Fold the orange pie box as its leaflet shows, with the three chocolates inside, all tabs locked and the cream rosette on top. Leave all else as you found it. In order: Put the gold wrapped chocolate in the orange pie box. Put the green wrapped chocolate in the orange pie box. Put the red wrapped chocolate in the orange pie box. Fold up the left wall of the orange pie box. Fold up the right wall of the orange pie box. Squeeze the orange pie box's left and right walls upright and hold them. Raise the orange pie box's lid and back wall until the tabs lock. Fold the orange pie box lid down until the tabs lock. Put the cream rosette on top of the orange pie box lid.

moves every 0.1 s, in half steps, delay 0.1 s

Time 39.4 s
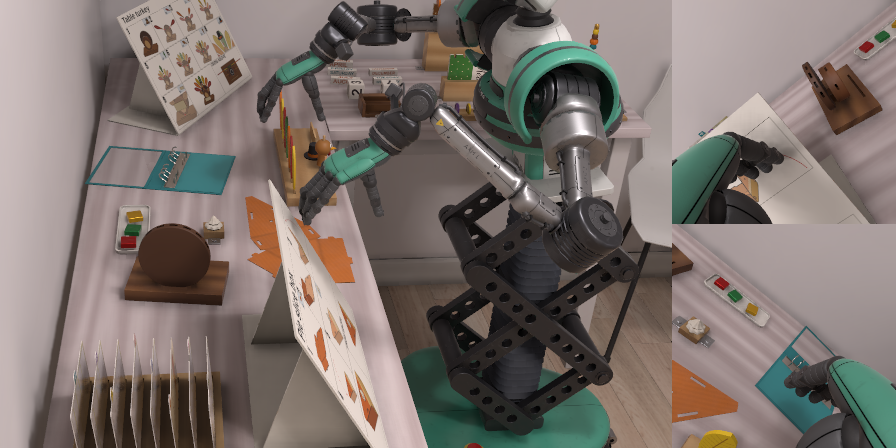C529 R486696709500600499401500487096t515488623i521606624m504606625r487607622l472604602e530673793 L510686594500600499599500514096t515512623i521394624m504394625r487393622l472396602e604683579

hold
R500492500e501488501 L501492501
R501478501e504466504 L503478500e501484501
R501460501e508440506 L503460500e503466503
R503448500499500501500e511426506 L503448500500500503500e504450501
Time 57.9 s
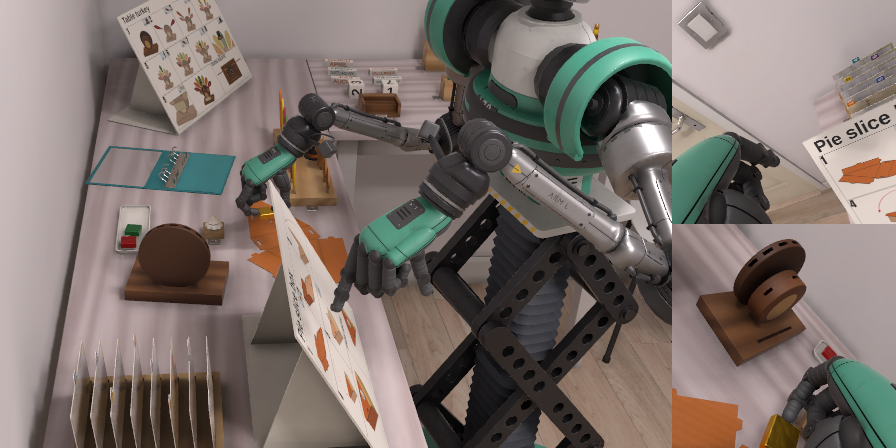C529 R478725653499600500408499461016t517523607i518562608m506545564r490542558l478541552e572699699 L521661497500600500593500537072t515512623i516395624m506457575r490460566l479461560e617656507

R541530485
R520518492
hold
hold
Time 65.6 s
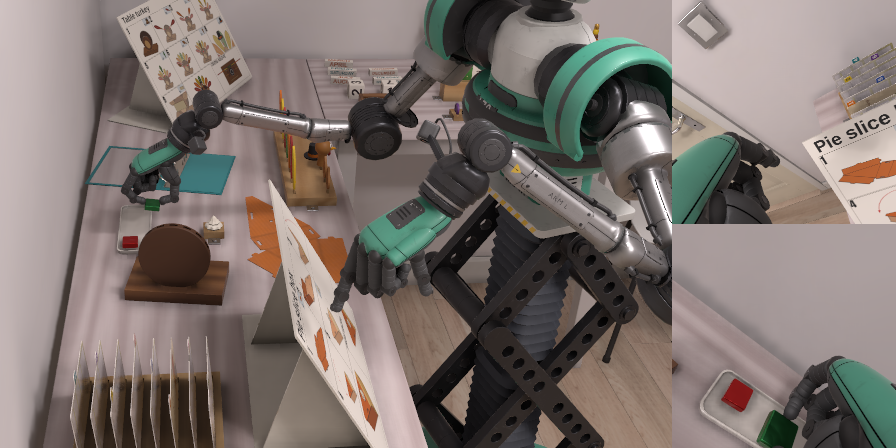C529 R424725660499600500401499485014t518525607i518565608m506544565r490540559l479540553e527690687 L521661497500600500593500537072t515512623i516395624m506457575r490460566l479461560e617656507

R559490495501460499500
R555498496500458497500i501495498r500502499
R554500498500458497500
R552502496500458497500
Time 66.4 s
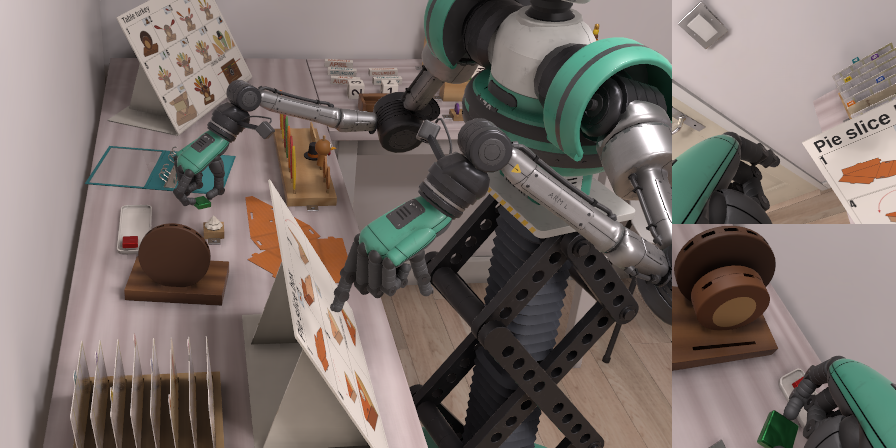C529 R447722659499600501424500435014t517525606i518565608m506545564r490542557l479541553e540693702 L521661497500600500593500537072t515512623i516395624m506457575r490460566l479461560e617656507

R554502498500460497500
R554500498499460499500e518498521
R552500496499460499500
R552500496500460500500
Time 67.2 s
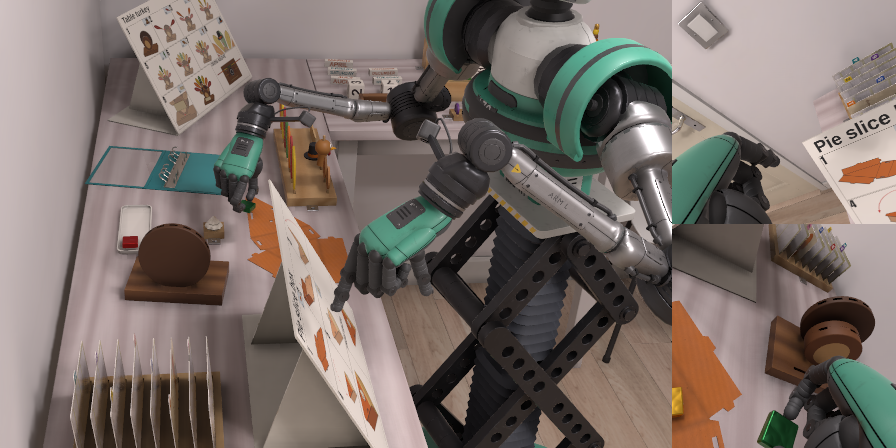C529 R468723658499600500471500404014t517525606i518565608m506545564r490542557l479541553e547691712 L521661497500600500593500538072t515512623i516395624m506457575r490460566l479461560e617656507

R552500496500460500500
R552500496501460499500
R552502496500460497500
R558512496500462497500
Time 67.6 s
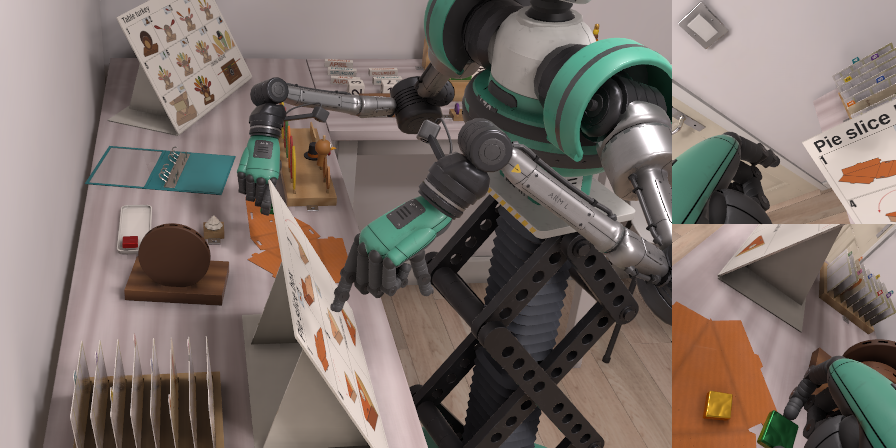C529 R479723657499600500498500400014t517525606i518565608m506545564r490542557l479541553e549689716 L521661497500600500593500538072t515512623i516395624m506457575r490460566l479461560e617656507

R565532495501464499500e528500509
R568554495500472500500t498502499
R561570496500484500500
R545572498
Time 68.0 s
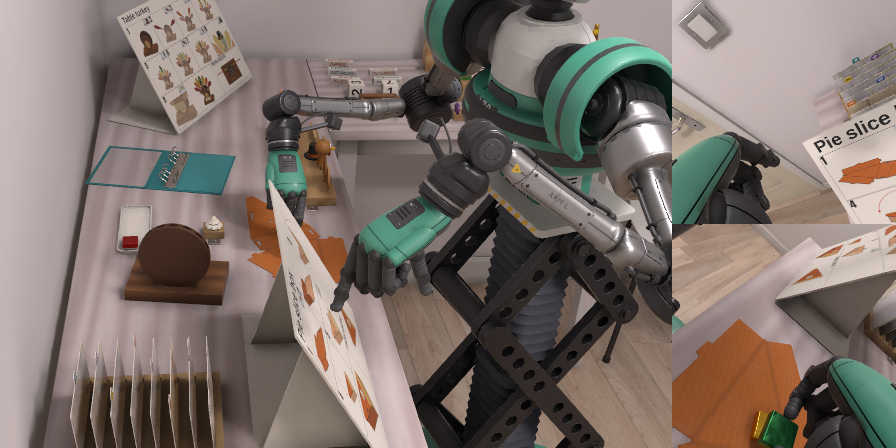C529 R491730656499600500521500402014t516526607i518565608m506545564r490542557l479541553e554689718 L521661497500600500593500537072t515512623i516395624m506457575r490460566l479461560e617656507

R531558497
R518542499
R508530500
R503520500
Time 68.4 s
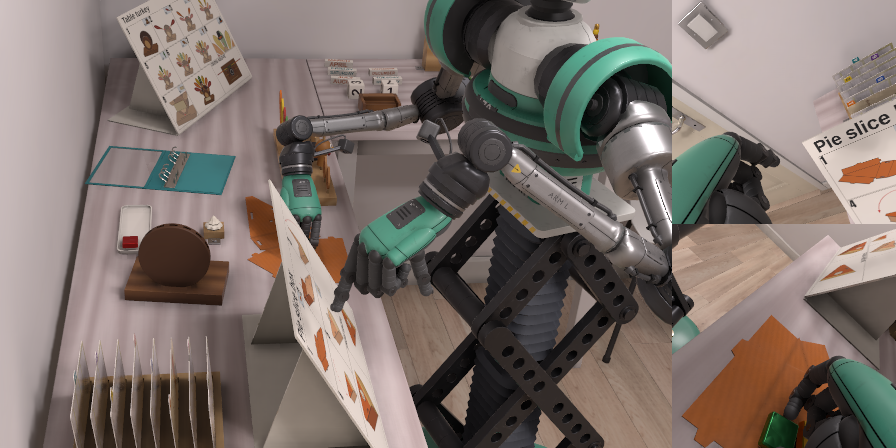C529 R497741656499600500522500402014t515526606i518565608m506545564r490542557l479541553e561690719 L521661497500600500593500537072t515512623i516395624m506457575r490460566l479461560e617656507

R501516501
R500510500
hold
hold
R499502501t500501499i500497499
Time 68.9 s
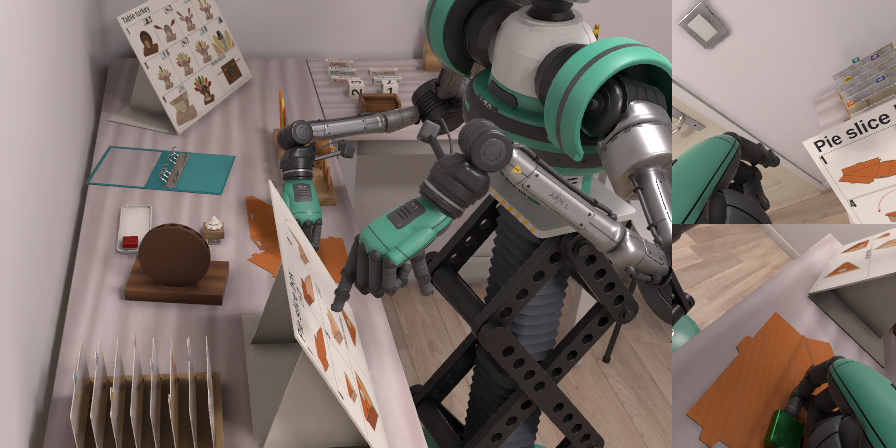C529 R498743656499600500521500402014t515526606i518565607m506545564r490542557l479541553e561690718 L521661497500600500593500537072t515512623i516395624m506457575r490460566l479461560e617656507

R499500501t499500500i500499500
Rt500499500i500501500
Rt500498500i500502500
R500498500t500497500i500503500
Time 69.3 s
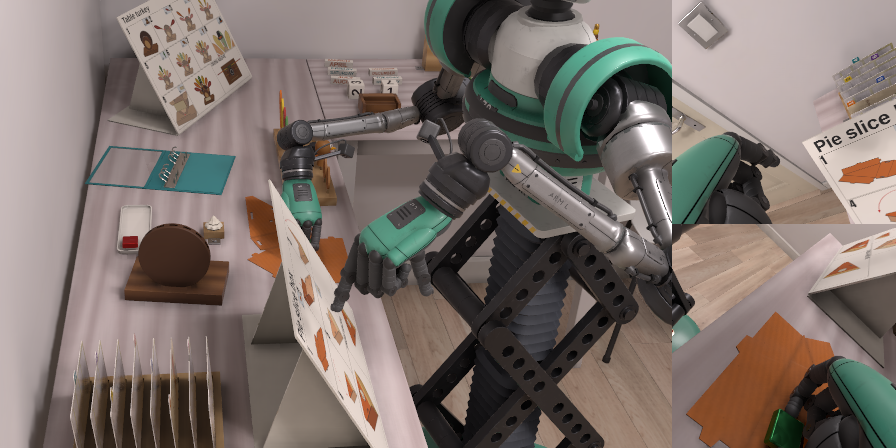C529 R497743656500600500521500402015t515525606i518566607m506545564r490542557l479541553e561690718 L521661497500600500593500537072t515512623i516395624m506457575r490460566l479461560e617656507

R499494499t500497500i500503500
R496478499t499493500i499509500m500499504r500498502l500500502
R487462496t500495500m500500506r500499504
R465446487500502500500t501497500m500500506l500498505
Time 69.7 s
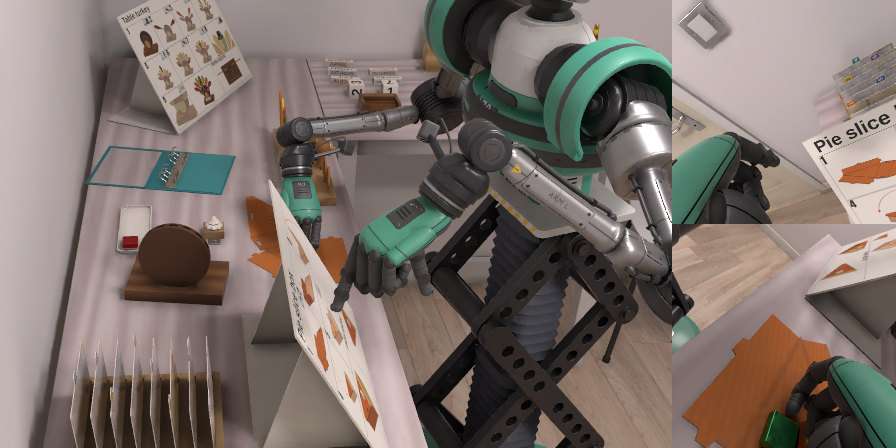C529 R497740656499600500521500402023t515520606i517572607m506544566r490541558l478541553e561690719 L521661497500600500593500538072t515512623i516395624m506457575r490460566l479461560e617656507

R442442478500506500500m500500506r500500502
R430454474499518499500r500500502l501499504e447510468
R431472473499530499500r500500502
R439486475500538500500m500500501
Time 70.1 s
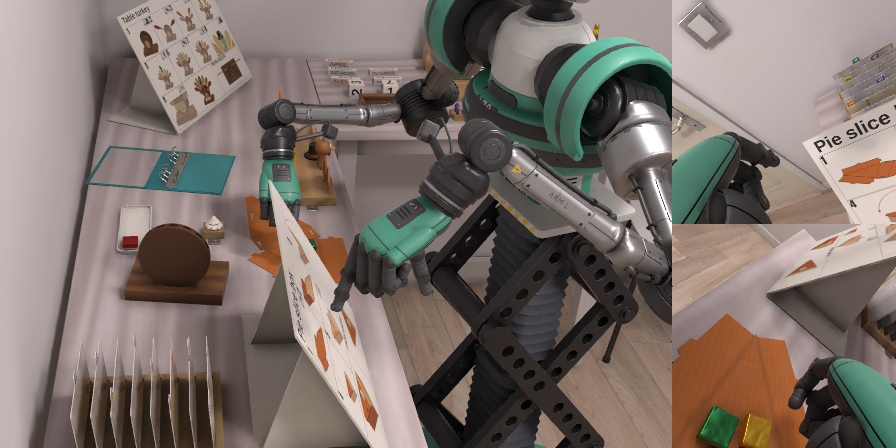C529 R486731651500600500514500401027t516518607i517576607m506544573r490541562l479539558e552690716 L521661497500600499593500538072t515512623i516395624m506457575r490460566l479461560e617656507

R446494480499538501500r500500502l500500501
R451498481499538501500r500500502
R449500480499538501500
R448498481501540501500r500500502
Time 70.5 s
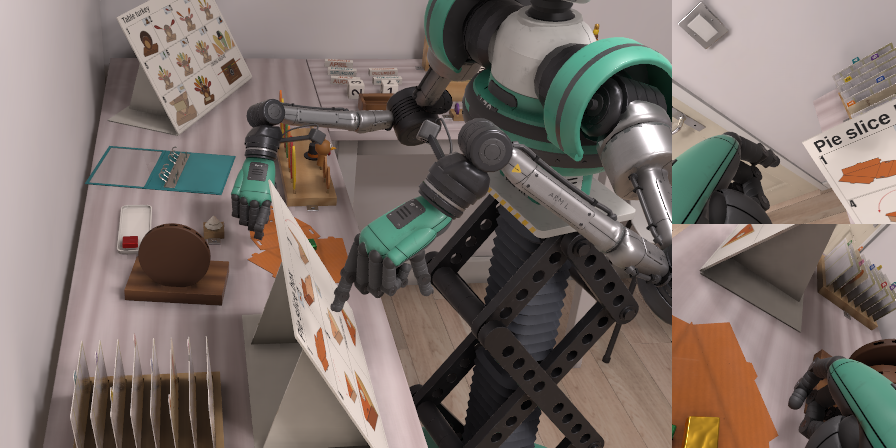C529 R475729647500600500487500401027t516518607i517576607m506544574r490541564l479539559e548692710 L521661497500600499593500538072t515512623i516395624m506457575r490460566l479461560e617656507

R448500484500540500500r500499501
R446498485499538501500r500499501
R446498488499538501500
R446498491500538503500
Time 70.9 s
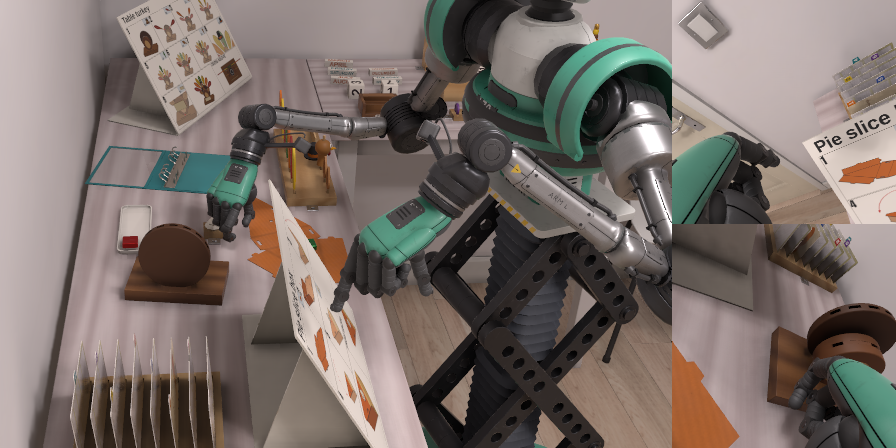C529 R464729643501600500461500408027t516518607i517576607m506544574r490540566l479539559e544694704 L521661497500600499593500538072t515512623i516395624m506457575r490460566l479461560e617656507

R443498494501538501500
R441500497501538501500
R439498501499540501500e479504462
R439498504499540501500
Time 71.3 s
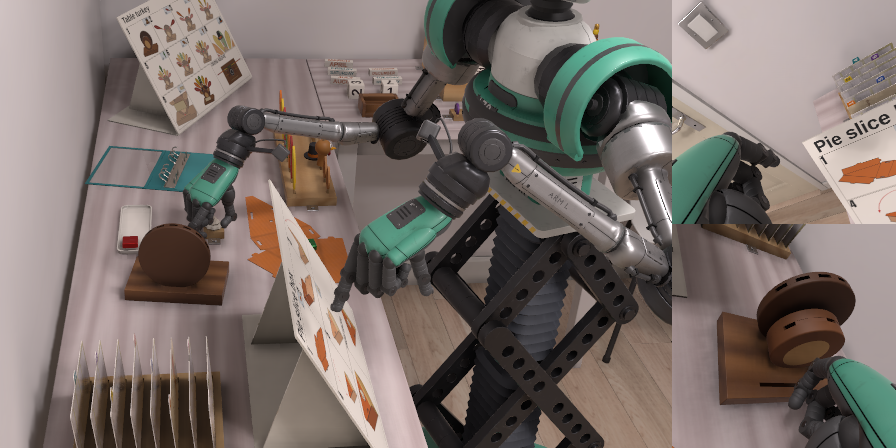C529 R452730642500600500438501422027t516518607i517576607m506544574r490540566l479539559e540695698 L521661497500600499593500538072t515512623i516395624m506457575r490460566l479461560e617656507

R436498507500538503500
R432498511501538501500
R432500514500538500500
R432498516500538500500
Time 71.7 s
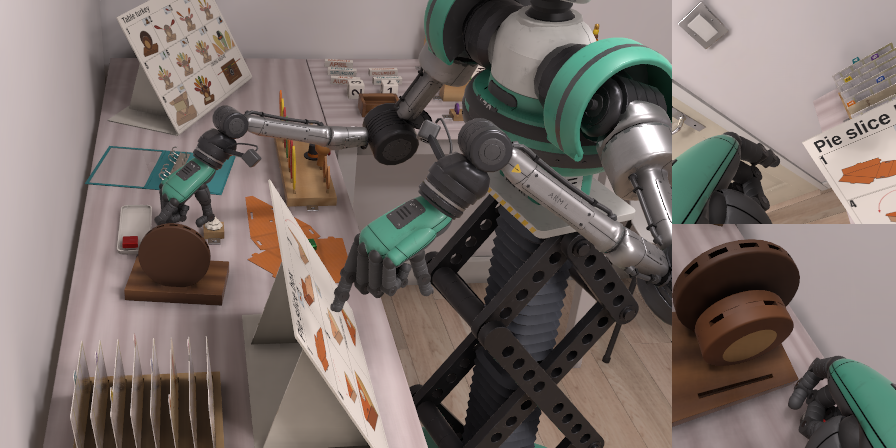C529 R439729643501600500419500441027t516518607i517576607m506544574r490540566l479539559e535694690 L521661497500600499593500538072t515512623i516395624m506457575r490460566l479461560e617656507

R432498516500538503500
R431498518500540503500
R431498518501540501500
R436498515500536500500
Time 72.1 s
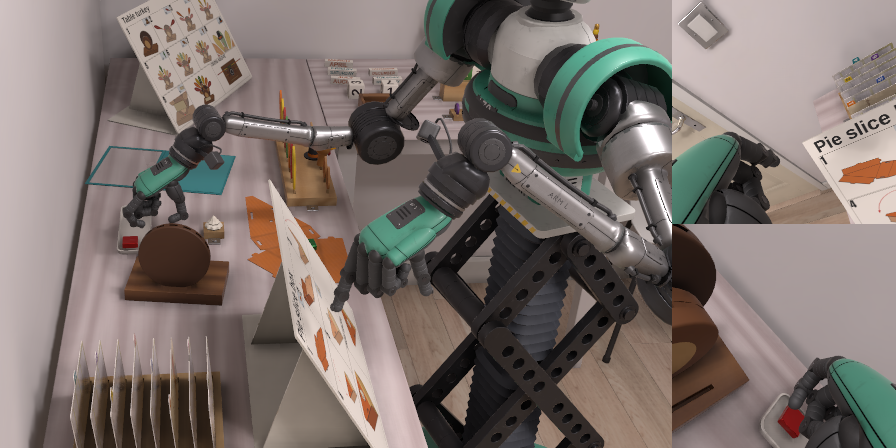C529 R425729647500600500406500465027t516518607i517576607m506544574r490540566l479539559e528691684 L521661497500600499593500538072t515512623i516395624m506457575r490460566l479461560e617656507

R443498514501532501500
R456500512501524501500
R469498508500516503500
R486500506499508501500
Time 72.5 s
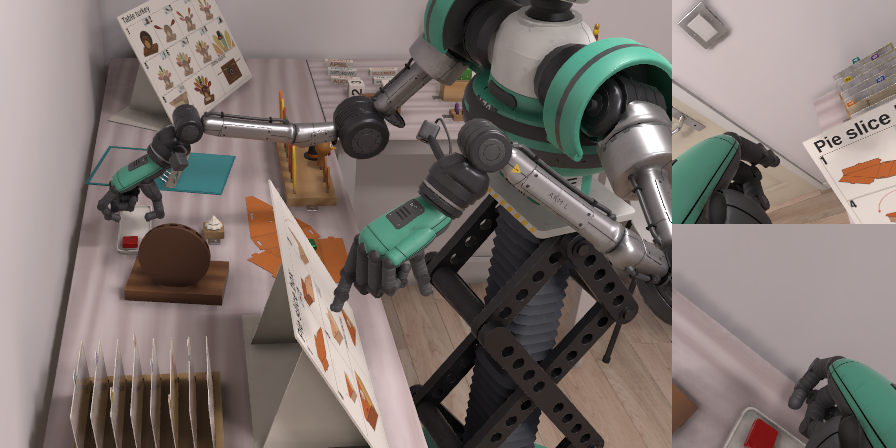C529 R415729649500600500401500484027t516518607i517576607m506544574r490540566l479539559e520686678 L521661497500600499593500538072t515512623i516395624m506457575r490460566l479461560e617656507

R497500503500504500500
hold
R500498500
hold
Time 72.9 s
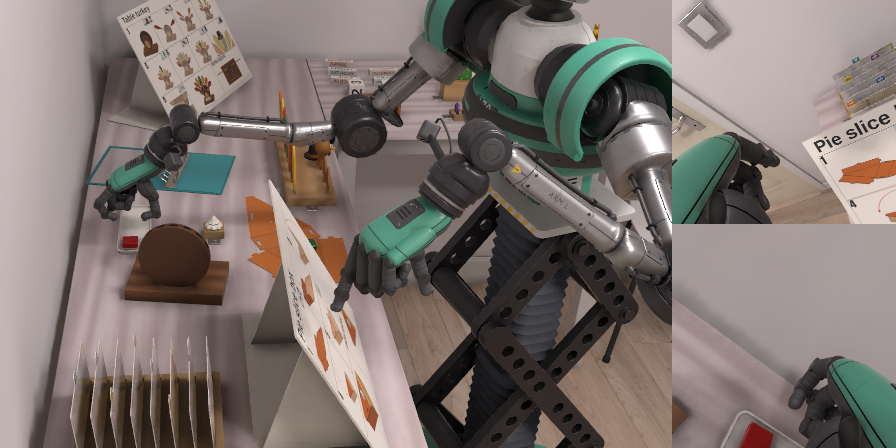C529 R414729649500600500401500487027t516518607i517576607m506544574r490540566l479539559e518685677 L521661497500600500593500538072t515512623i516395624m506457575r490460566l479461560e617656507

R500510500501498501500
R503530500500496500500
R504544501500494500500
R503546500500494500500
R501540501
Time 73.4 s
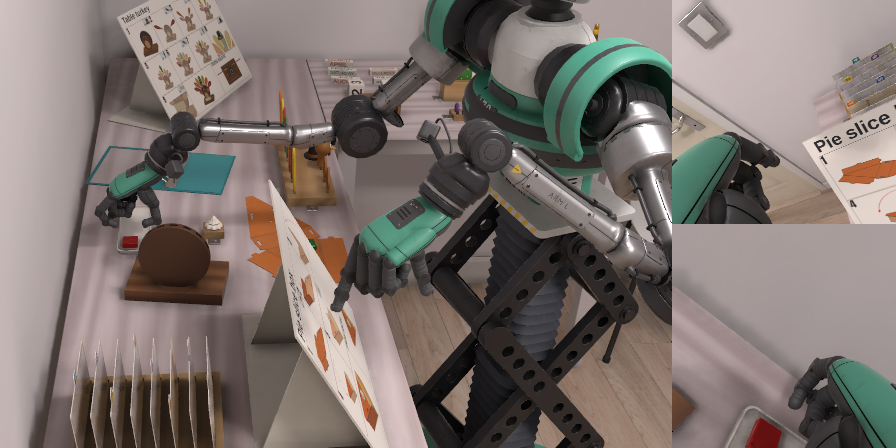C529 R414734649500600500401500485027t516518607i517576607m506544574r490540566l479539559e519685677 L521661497500600500593500538072t515512623i516395624m506457575r490460566l479461560e617656507

R500534500500498500500
R500522500
hold
R501502501
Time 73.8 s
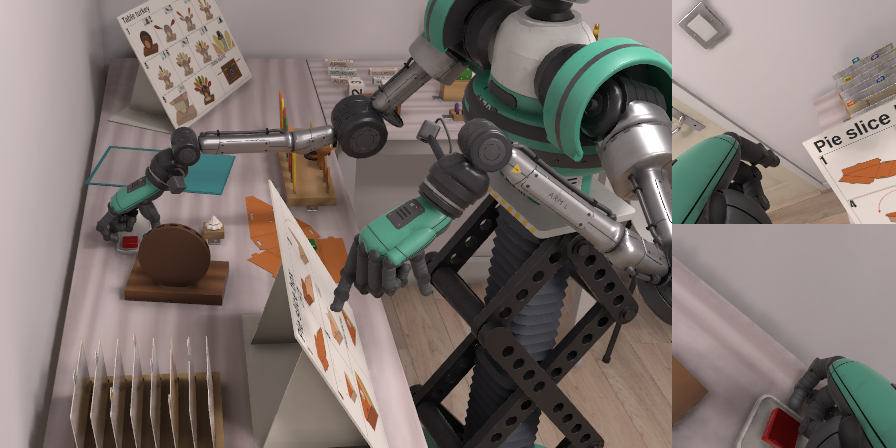C529 R414741649500600500402500483027t516518607i517576607m506544574r490540566l479539559e519685677 L521661497500600500593500538072t515512623i516395624m506457575r490460566l479461560e617656507

hold
hold
R500500500t501503500i500498501
Rt501505500i500495501
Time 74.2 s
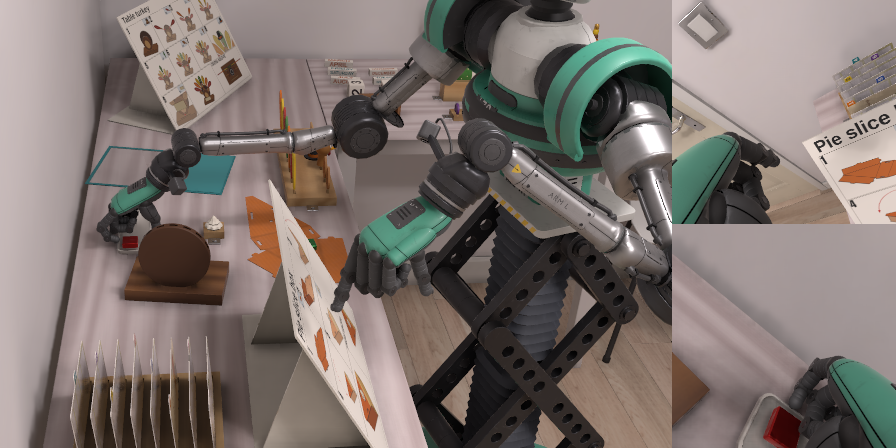C529 R414742649500600500402500483027t516518607i517576607m506544574r490540566l479539559e519685677 L521661497500600500593500538072t515512623i516395624m506457575r490460566l479461560e617656507

hold
Ri500495500
Ri501495500
Rt500501500i501495500
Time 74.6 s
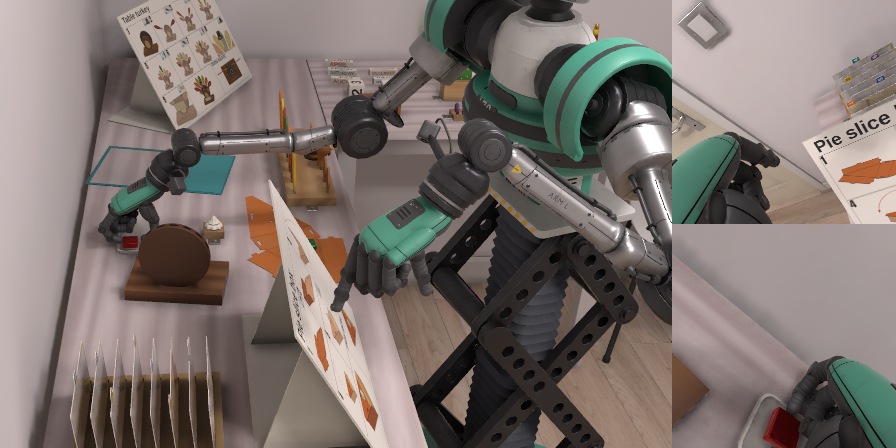C529 R414742649500600500401500483019t517523607i517570608m506544574r490540566l479539559e519685677 L521661497500600500593500538072t515512623i516395624m506457575r490460566l479461560e617656507

Rt499496500i500495500
Ri500495500
Ri500495500
Ri501495500
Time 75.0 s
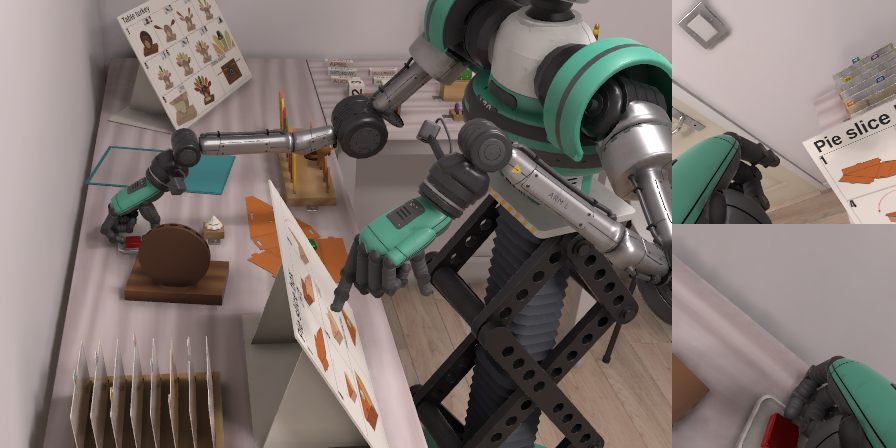C529 R414742649500600500401500483019t516520607i518564608m506544574r490540566l479539559e519685677 L521661497500600500593500538072t515512623i516395624m506457575r490460566l479461560e617656507

Ri501495500
Ri501495500
Rt500502499i500499499
Rt500505499i500498498m500500497r500500497l500500498
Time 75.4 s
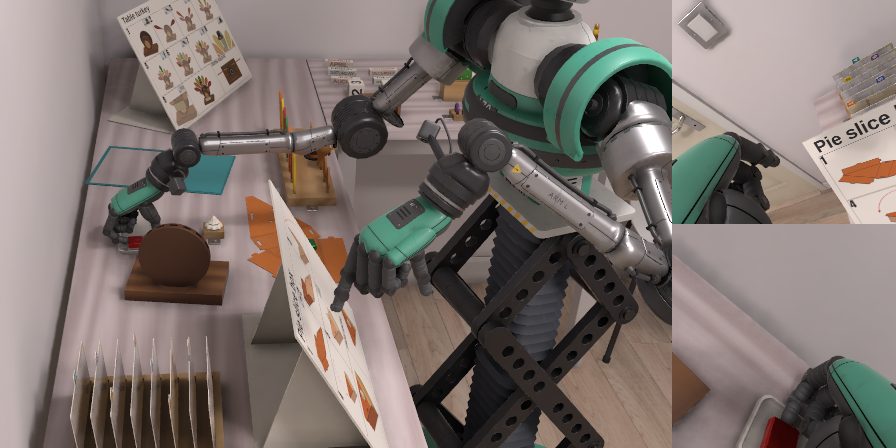C529 R414742649500600500401500483018t516519607i518560608m506544574r490540566l479539559e519685677 L521661497500600500593500538072t515512623i516395624m506457575r490460566l479461560e617656507

Rl501500497
Rt501504499i501496498m500500497r500500497
R500498500i501495498m500500497r500500497l501501497
R503488500t500502499m500500497r500500497
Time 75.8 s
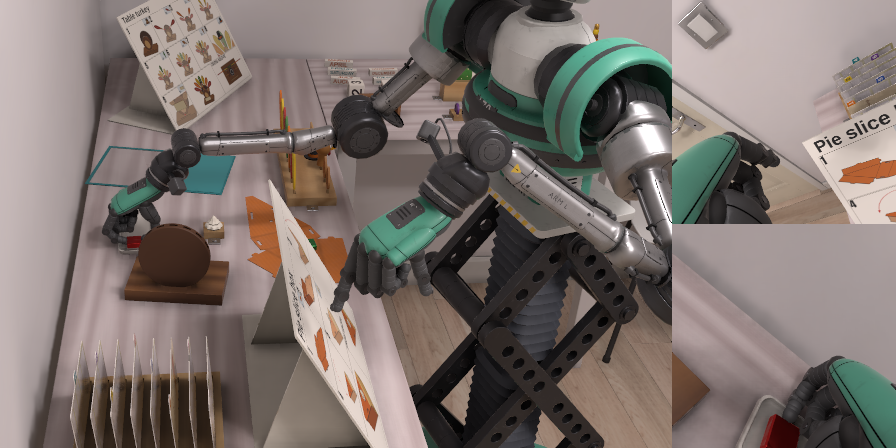C529 R414742649500600500401500483015t517522606i518562608m506544571r490540563l479539557e519685677 L521661497500600500593500538072t515512623i516395624m506457575r490460566l479461560e617656507

R506476500m500500497r500500497l500500498
R518466499m500500497r500500497l500500498
R537462495500498500500
R565460492500496500500m500500497r500501498l500501498
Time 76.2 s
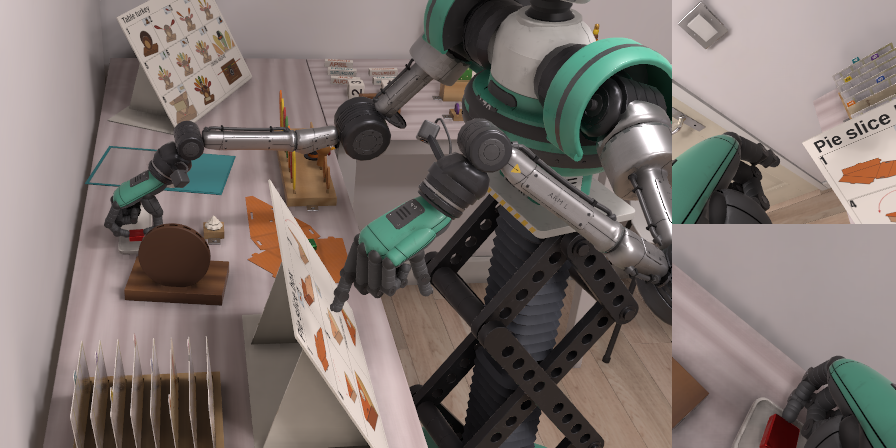C529 R417737649500600500401500483015t517522607i518562608m507544567r490540559l479540554e520686677 L521661497500600500593500538072t515512623i516395624m506457575r490460566l479461560e617656507

R588460489500494500500
R606474488500490500500
R616488487499486499500r499502499
R620498485500484497500
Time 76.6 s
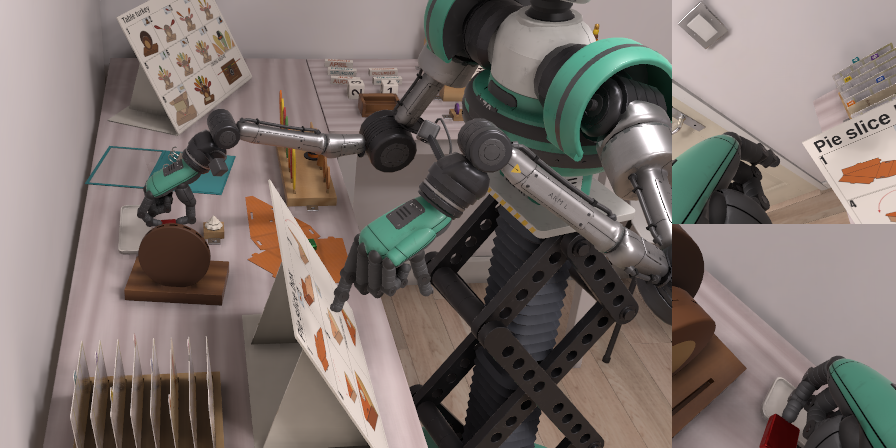C529 R434730647499600500402499478015t517522607i518562608m507544564r490541558l479541552e533695683 L521661497500600500593500537072t515512623i516395624m506457575r490460566l479461560e617656507

R620500485500484497500
R619502484500484497500
R619502484500484497500
R620502485500482497500
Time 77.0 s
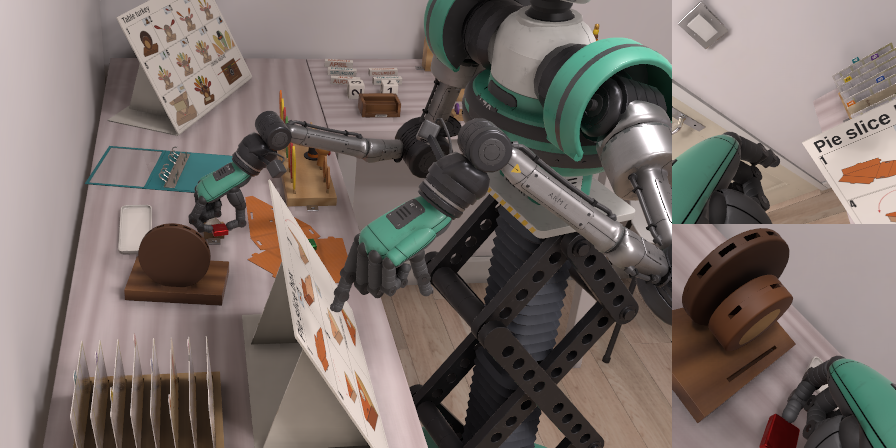C529 R458730645499600500405499468015t517522607i518562608m507544564r490542557l478541552e552700690 L521661497500600500593500537072t515512623i516395624m506457575r490460566l479461560e617656507

R620504485501482499500
R620508485500484500500
R618516485499486499500e600484525
R605532487499490499500e583476536
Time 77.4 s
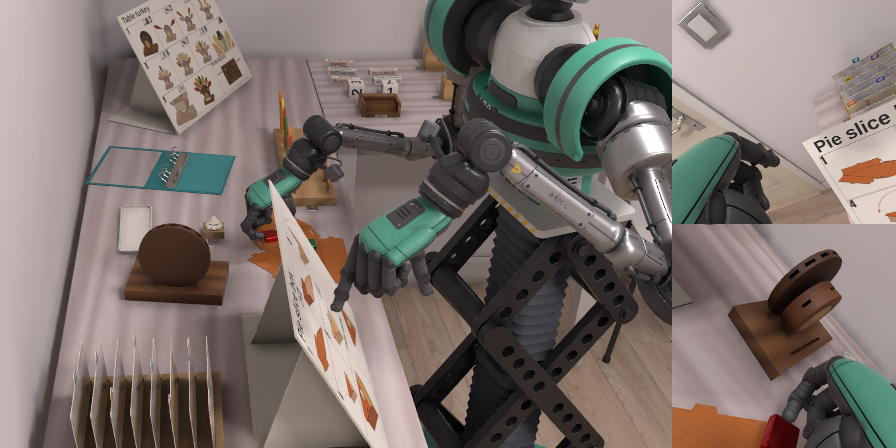C529 R482731642499600500409499458015t517522607i518562608m507544564r490542557l478541552e571700697 L521661497500600500593500537072t515512623i516395624m506457575r490460566l479461560e617656507

R588544489500494497500e560472544
R561548493e542478534
R538540496
R520534497
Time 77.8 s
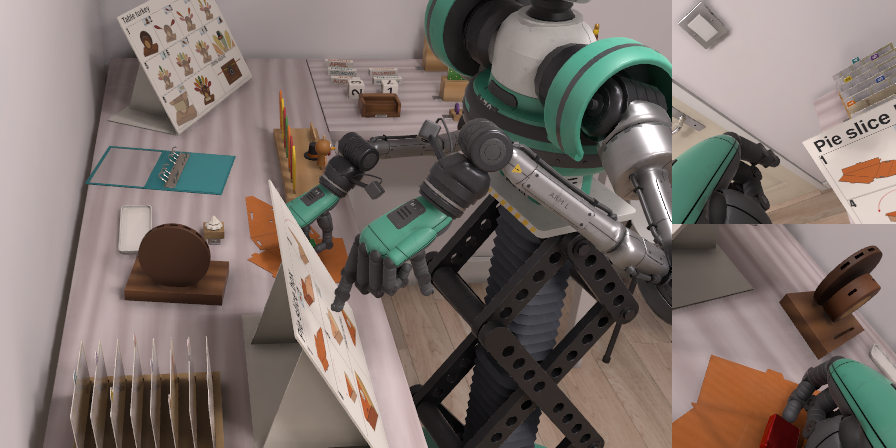C529 R498739641500600500411500454015t517522607i518562608m507544564r490542557l478541552e585695704 L521661497500600500593500538072t515512623i516395624m506457575r490460566l479461560e617656507

R509526497
R503516500
hold
hold
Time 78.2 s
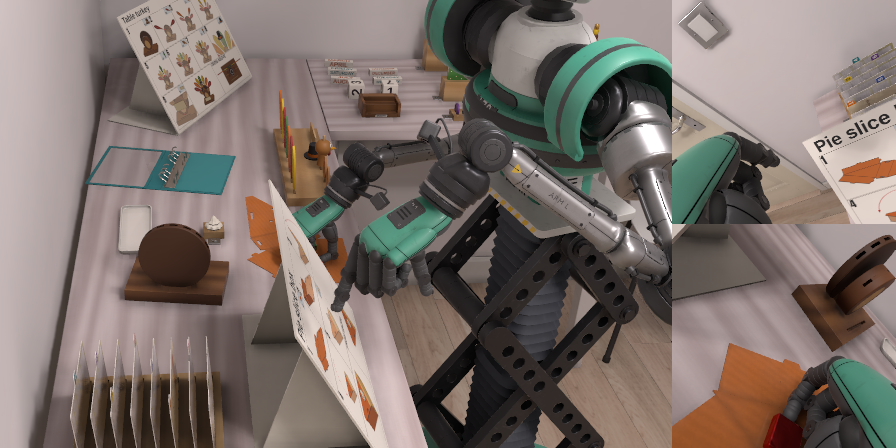C529 R500743640500600500411500454015t517522606i518562608m507544564r490542557l478541552e588694704 L521661497500600500593500537072t515512623i516395624m506457575r490460566l479461560e617656507

hold
R499500501t499501499i501496498 L497500520t500497501i500502501
R499498501t499500500i500499500 L493500544501498499500t500492501i499508501
Rt500499500i500501500 L487500572501496499500t500489501i499511501
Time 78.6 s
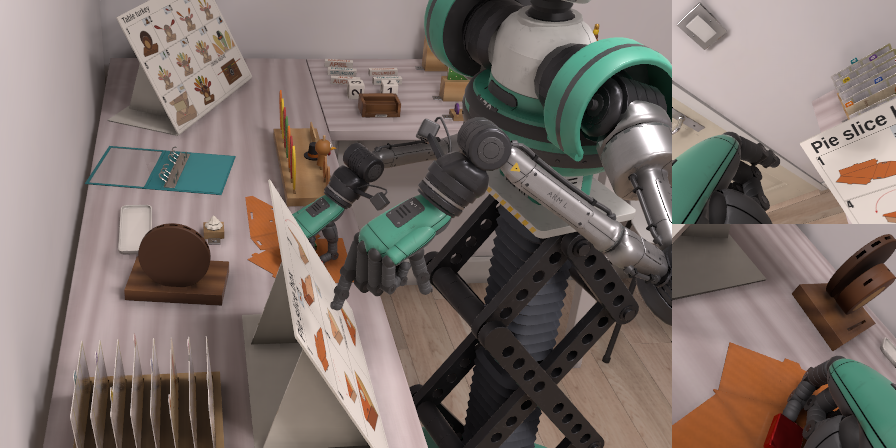C529 R500743640500600500411500454016t517522606i518562608m507544564r490542557l478541552e588694704 L521661499500600500593500538070t515511623i516396624m506457575r490460566l479461560e616656507

Rt500499500 L482500590503494500500t500489501i500512501
R500498500t500498500i500502500 L482500605504494499500t500490498i500513492
R500494500t500497500i500502500 L481500612504494499500t500489492i500513487
R500478500t498495501i499508500m500500502r500499501l500500501 L479498613504494499500t500488485i501512483
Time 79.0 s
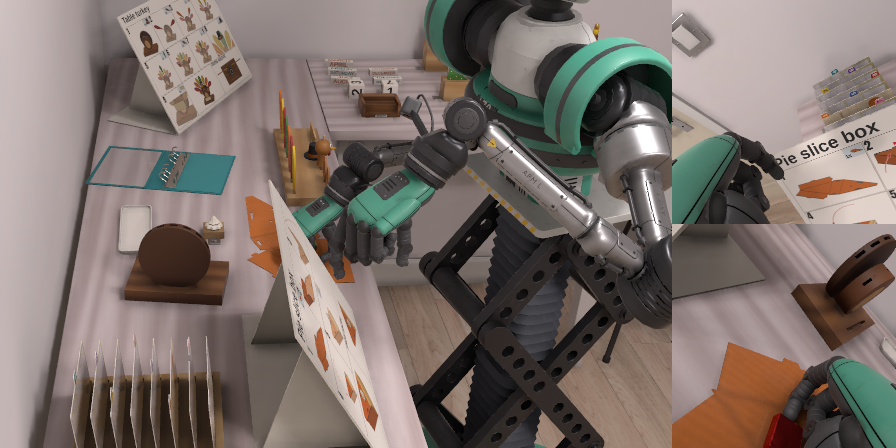C529 R499743641500600500411500454018t517520607i518564608m507544564r490542557l478541552e587694704 L517661518501600502591499541046t515497624i515414622m506457575r490460566l479461560e611657507

R499466501497498500500t499495501i498511499m500499505r500500503l501498503 L478498614504494499500t500490484i501510489e426502505
R497468506493490499500t500498500m500500506r500500504l500499505 L479500613504496499500t501491489i502510495e431480501
R496482513484480496500t501501499m500500506r500499503 L479500613504494499500t501489495i500505499e428468501
R494492517480474494500t501503499i500501500m500500505r500500502l500500503 L481500614506494497500t501493498i501504498m500500498r500500499l500500499e419464506
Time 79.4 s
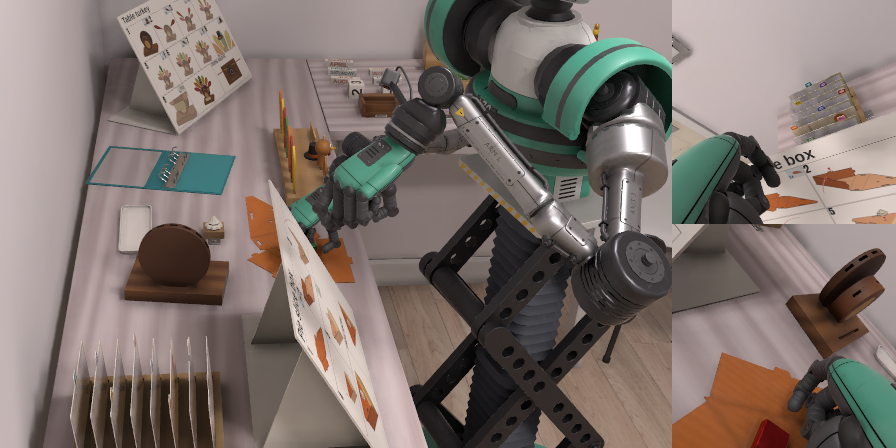C529 R499737641501600497413499451028t516516607i516574607m507543570r490542561l478539556e586694706 L513661541501600504590497544026t516483607i517427608m506457575r490460566l479461560e596657508

R493494518477472494500t500503499r500500502 L479502616506494497500t500499500i500502500m500500499r500499500e414464515
R491496520475472494500r500500502l501500502 L479506613506494497500t500499500r500499500e412462522
R490494518475472494500t500501500m500500501r500500502 L481506612506492500500t500499500m500500501r500500501e411458532
R493496518476472493500r500500502 L482508613507492499500t500497499e411452537
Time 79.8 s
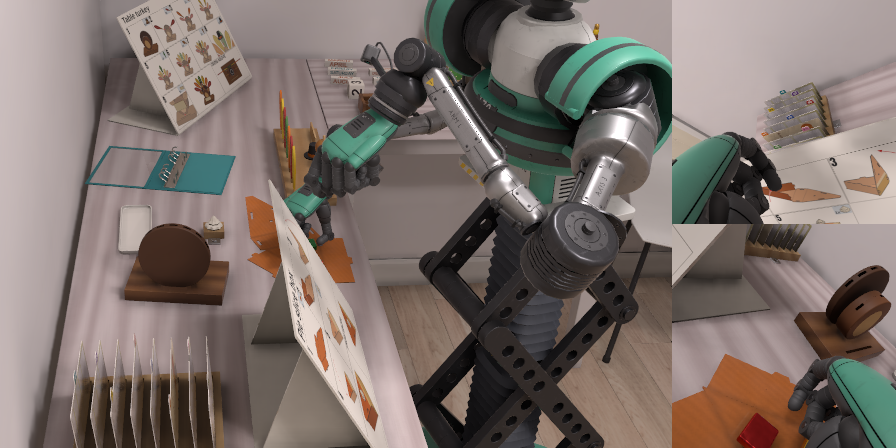C529 R498736644506598482424493435025t516519606i516574608m507543574r490541563l479539559e580688719 L509661564502600507587495548020t516478607i517430608m506457574r490459566l479461559e579650510

R491494517477474494500l500500501 L482508613507490499500t500494498i501507498m500500499r500500499e413446543
R491496517477476494500r500499501 L482510613507490499500t500499500i500501500m500499500r500500499e415440553
R491496514480478494500r500499501 L482510613507490499500i500499500e420438559
R494496511484484496500 L485512613507490499500m500500501e426436564
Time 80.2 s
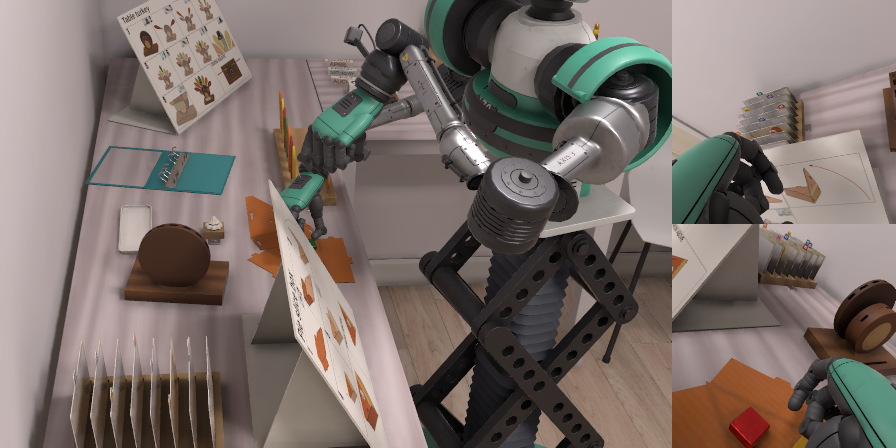C529 R496735647514594469436485425025t516519606i516574608m507543574r490541565l478539560e571681729 L505663588502599511584492554014t517474606i517433607m506456574r490460566l479461559e561639519

R497496506489488497500r500499501 L484514612507490499500r500500501e431434576
R500498503 L485522610507490499500e441436577
L484534606507490499500e446478584
L485556593507490499500
